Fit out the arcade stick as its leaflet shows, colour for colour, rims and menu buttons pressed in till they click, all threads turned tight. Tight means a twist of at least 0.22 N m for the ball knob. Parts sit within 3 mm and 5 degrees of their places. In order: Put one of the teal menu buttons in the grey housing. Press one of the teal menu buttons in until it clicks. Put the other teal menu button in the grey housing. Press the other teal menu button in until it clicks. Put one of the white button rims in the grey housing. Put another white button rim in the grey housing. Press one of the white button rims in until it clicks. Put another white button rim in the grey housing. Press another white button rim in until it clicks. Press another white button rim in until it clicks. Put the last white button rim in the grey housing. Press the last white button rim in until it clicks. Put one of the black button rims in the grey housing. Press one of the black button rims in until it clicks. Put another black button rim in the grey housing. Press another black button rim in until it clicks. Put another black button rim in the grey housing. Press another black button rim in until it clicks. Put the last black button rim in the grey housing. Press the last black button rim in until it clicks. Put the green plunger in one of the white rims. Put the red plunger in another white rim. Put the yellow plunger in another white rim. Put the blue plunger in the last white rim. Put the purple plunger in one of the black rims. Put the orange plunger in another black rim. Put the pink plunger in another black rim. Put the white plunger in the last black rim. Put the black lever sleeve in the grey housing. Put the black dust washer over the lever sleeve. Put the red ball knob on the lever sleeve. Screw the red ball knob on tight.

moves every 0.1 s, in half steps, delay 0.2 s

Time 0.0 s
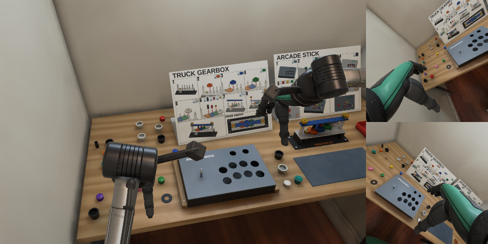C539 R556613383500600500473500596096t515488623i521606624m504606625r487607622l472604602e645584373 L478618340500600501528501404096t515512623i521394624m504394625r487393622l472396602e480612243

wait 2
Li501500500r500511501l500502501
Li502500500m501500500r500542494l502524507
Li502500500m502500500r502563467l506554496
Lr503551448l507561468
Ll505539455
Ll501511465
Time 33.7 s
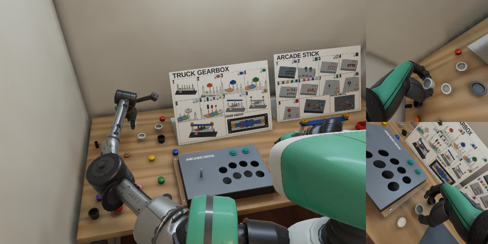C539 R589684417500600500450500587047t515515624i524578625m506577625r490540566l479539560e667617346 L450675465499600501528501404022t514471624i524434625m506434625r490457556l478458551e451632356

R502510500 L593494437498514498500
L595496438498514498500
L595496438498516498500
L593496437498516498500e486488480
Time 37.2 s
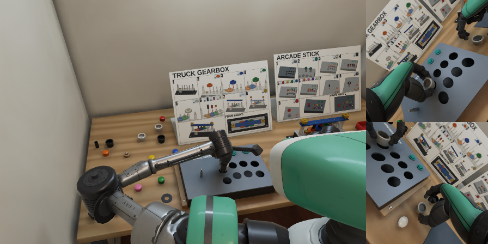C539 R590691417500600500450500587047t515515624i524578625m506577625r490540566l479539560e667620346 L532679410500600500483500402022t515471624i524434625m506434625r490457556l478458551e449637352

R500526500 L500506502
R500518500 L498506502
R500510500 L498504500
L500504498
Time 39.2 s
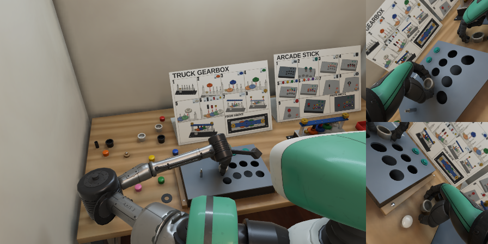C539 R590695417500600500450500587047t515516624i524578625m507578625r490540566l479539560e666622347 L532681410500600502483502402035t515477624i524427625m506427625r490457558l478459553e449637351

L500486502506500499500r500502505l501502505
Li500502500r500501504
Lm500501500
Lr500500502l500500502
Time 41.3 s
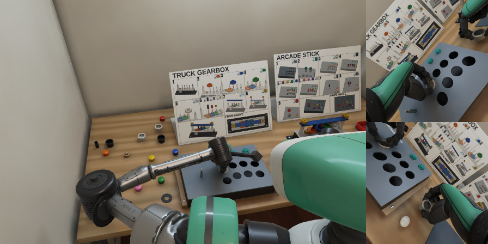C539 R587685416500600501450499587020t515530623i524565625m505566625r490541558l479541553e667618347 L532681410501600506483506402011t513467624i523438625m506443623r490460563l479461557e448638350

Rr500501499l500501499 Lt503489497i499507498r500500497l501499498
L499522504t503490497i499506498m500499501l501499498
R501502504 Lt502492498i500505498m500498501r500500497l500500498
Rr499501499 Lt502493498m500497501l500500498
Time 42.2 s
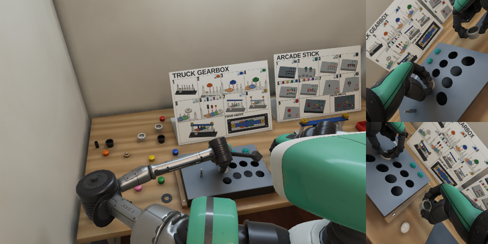C539 R585682417500600500450500587020t515530623i524565625m505566625r490543556l478542551e665616348 L533681410501600505483505402011t513467623i524439625m506444623r491459557l479459552e448638351

Lt504487496i499507498r499499499
Lt503489497i499506498m500498500r500498499
R499498504t502523492i498488496m500489496 L498514504t503491498i499505499m500497501r500499500
R493482505t501518494i498490497m500491497 L498494504t503499499i499498499m500491502r500501502l501501502
R481468504t501515495i498491497m501492497 L489472511500498500500t502511501i500489500m500483503r500502506l501501503
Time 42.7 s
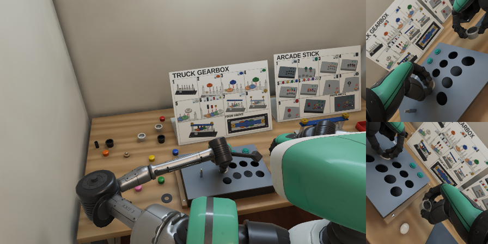C539 R584682417500600500450500587021t515530623i524565625m505566625r490543556l478542551e665616348 L533681410501600505483505402011t513467623i524438625m506444623r490457556l478458551e448638351

R455464502t501513496i499492497m501493497 L466452526500494500500t501518501i500484500m500481502l500501505
R430472497t501512497i499493498 L445452539498492500500m500486501l500501504
R416488497t501512497i499494498m500494498 L425470551498490500500r500500502
R420502498t501512497m500495498 L412492561500488500500r500500502l500500502
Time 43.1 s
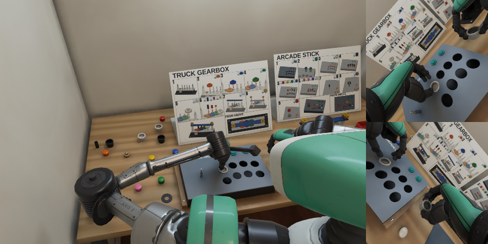C539 R576676418500600500450500587022t515529624i524565625m507566625r490543556l478542551e660613352 L527674415501600504486504401042t515481624i524424625m506424625r490459562l478459555e446635349

R441514501i499495499 L407506565500488500500r500500502l500500502
R464518499t501511497 L407512565498490500500r500500502e485486478
R486518498 L409514563498490500500r500500502e492490487
R496514499500500502500t501510498 L409516563500488502500l500500501e495494493
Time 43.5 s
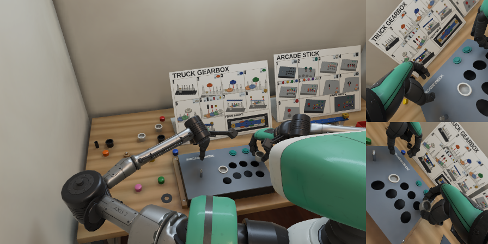C539 R563678418500600500450500587022t515529624i524565625m507566625r490543556l478542551e650614358 L508674428501600503494503400047t514484624i524423625m506422625r490459564l478460558e443632344

R500510500 L409518563500488502500r500500501
R500504500 L409518565500488500500r500501501l501501501
Rm499495499 L409518565500488500500
L409518563500488500500
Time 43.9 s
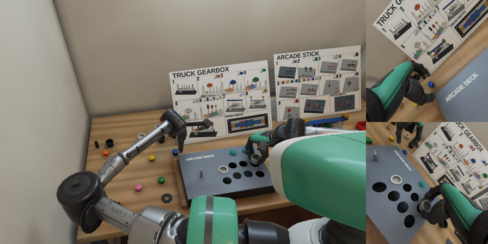C539 R563680417500600500450500587022t515528624i524565625m507566625r490543556l478542551e650615359 L491677439500600502501502400047t515484624i524423625m506422625r490459565l478460559e442631344

L409516563500488502500
L409516563500488502500
L411516563500488502500
L416516560500490502500
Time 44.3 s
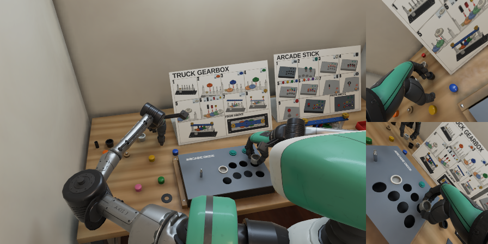C539 R563680418500600500450500587022t515528624i524565625m506566625r490543556l478542551e650615359 L472680453500600500509500400047t515484624i524423625m506422625r490460566l479461559e446633348

L431516550500492500500
L449514536502494500500
L473512519502496502500
L491512507502496502500
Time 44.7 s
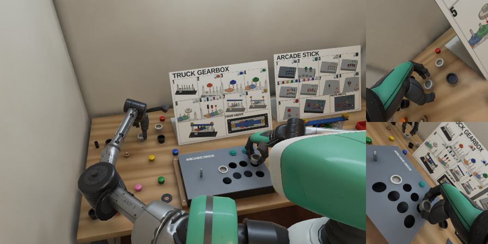C539 R563680418500600500450500587022t515528624i524565625m506566625r490543556l478542551e650615359 L454684464501600499516499401047t515484624i524423625m506422625r490460566l479461559e452636356

hold
hold
hold
hold
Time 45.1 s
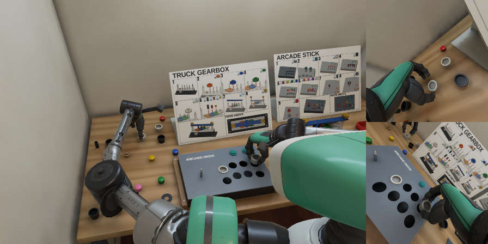C539 R563680418499600500450500587022t515528624i524565625m506566625r490543556l478542551e650615359 L453686465500600500518500402047t515484624i524423625m506422625r490460566l479461559e453636357

hold
hold
R501498496
R501498494
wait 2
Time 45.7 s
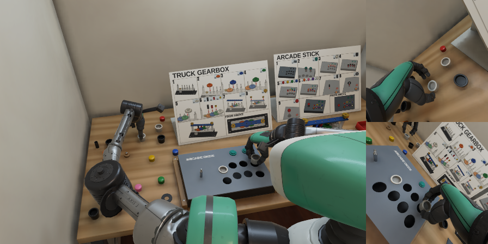C539 R563680417499600500450500587022t515528624i524565625m506566625r490543556l478542551e650615358 L453686465500600500518500402047t515484624i524423625m506422625r490460566l479461559e453636357

hold
R499502496 L500512498500502500500
R497506492 L502524498e500500500
R499508494 L502532498
R500506500 L500530498
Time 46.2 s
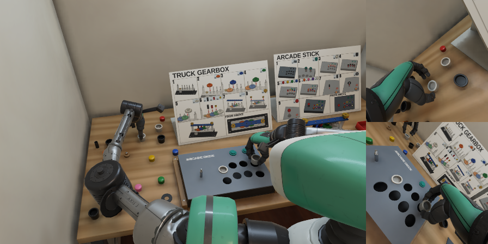C539 R563680416499600500450500587022t515528624i524565625m506566625r490543556l478542551e651616358 L453688465500600500517500401047t515484624i524423625m506422625r490460566l479461559e453637357

R501506504 L500526498
R500506502 L500516498
R500506500 L500508500
R500506500
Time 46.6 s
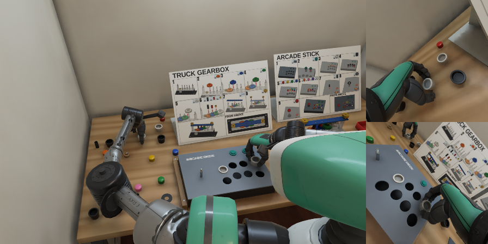C539 R563682416500600500450500587022t515528624i524565625m506566625r490543556l478542551e650616359 L453693465500600500517500401047t515484624i524423625m506422625r490460566l479461559e453638357

hold
hold
R500500498
Lt501500500
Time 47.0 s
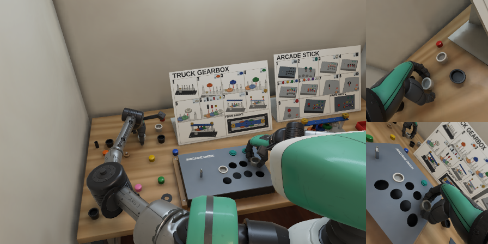C539 R563683417499600500450500587022t515529624i524565625m506566625r490543556l478542551e650617359 L453694465500600500517500401047t515484624i524423625m506423625r490460566l479461559e453638357

hold
hold
R500502500t501505499i499497499m500497499 Lm500499500
Rt500499500i500499500m500499500 Li499499500
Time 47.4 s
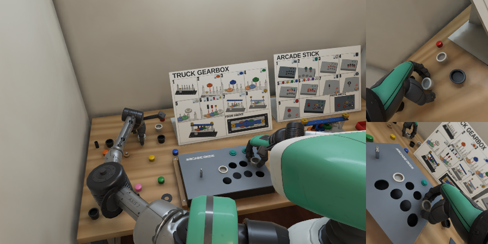C539 R563683416499600500450500587022t515529624i524566625m506566625r490543556l478542551e650617359 L453694465500600500517500401047t515484624i524423625m506423625r490460566l479461559e453638357

Ri500501500m500501500 Li499499501
Rt500498500i500502500m500502500
Rt500498500i500502500m500503500
Rt500497500i500503500m500503500 L500504500
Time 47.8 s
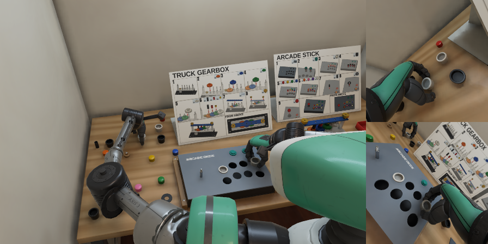C539 R563683416499600500450500587025t514527624i524567625m506568625r490543556l478542551e650617359 L454694465500600500517500401047t515484624i523423626m506422625r490460566l479461559e453638357

R500496500502500500500t500494500i500505500m500505500r500499502l501498502
R500490500506500503500t501493500i500506500m501505500r500498506l500499502
R500484502506500503500t501495500i500503500m501502500l501498505 Li501498500
R500486502506500503500t500499500i499500500l500500504
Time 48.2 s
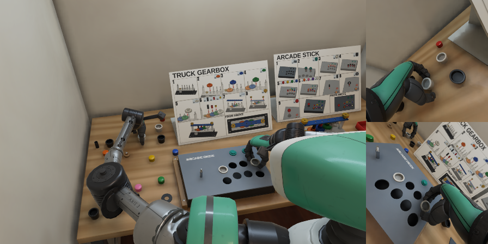C539 R563682416498600502450497587037t515521624i524573625m506573625r490541560l478541553e651617358 L454694465500600501517501401047t515484624i523423626m506422625r490460566l479461559e453638357

R500490502i500499500m500499500r500500502l500499502
Rr500500502l500500502 Li501498500
hold
Rr500500502
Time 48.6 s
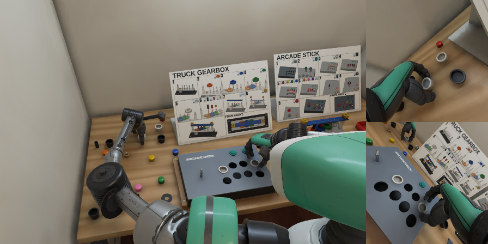C539 R563680417498600504450495587037t515521624i524573625m506573625r490540563l478540557e652616358 L453694465500600501517501401047t515484624i524423626m506422625r490460566l479461559e453638356

Rr500500502l501500502
hold
R500502500t500504500i500495500m500495500l501499502 L500498500t500494500i500505500m500505500
R502504502t500510500i500489500m500489500 L502490500t500489500i500511500m500511500
R502506502t500511500e496496501 L502486500t500488500i500512500m500512500
Rt501506499i499497499m500497499l500500499 Lt500489500i500511500m500511500
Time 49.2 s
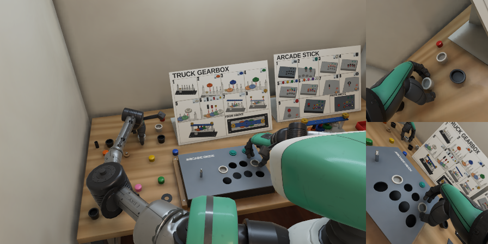C539 R563681417498600504450495587023t515527624i524565625m506565625r490540566l479539560e652616358 L454693465500600500517500401033t515477624i524430626m506429625r490460566l479461559e453638357

Rt500499500i500498500m500498500l500500499 Lt500497500i500506500m500505500
R500502498t500501500i500498500 Lt500496499i499503499m500502499
R500504498t501508498i500495499m500495498r500500499 Lt501483494i498507497m500506496r500499498l500500498
R500506500t500500501i500499500m500499500r500500501 Lt503472489i498512495m499511494r500500497
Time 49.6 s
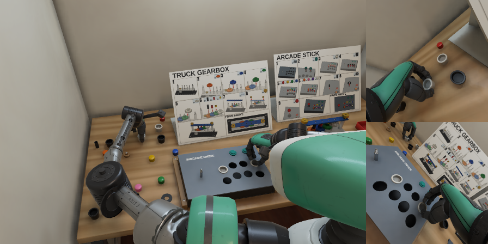C539 R563681417498600504450495587018t515530624i524562625m506562625r490540566l479539559e652616358 L454692465500600500517500401024t515474625i524436626m506434626r490460566l479461559e453637357

R500508500t500501500i500499500m500499500r500500501 L500498500t503471488i498514495m499513494r500500497l501500497
R500512500t501510497i499495499m499495499r500500498l500501499 L500496500t503472489i498515495m499515494r500500497
R500518498t501515495i499491497m499492497l501500497 L502486498t502473490r500500497l501499498
R500524498500500500500t501512496i499493498m500494498r500500497l501500497 L506470497t502477492i498514496m500514495r500500497l500500498
